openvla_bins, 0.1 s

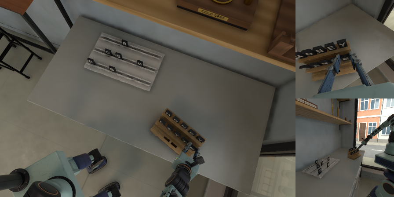R 218 244 965, 40 -25 88, 76 62 -17, 35. Base. Camera 1147, 1 -29 -96

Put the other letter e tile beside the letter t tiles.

130 127 129 128 128 128 48 128 128 128
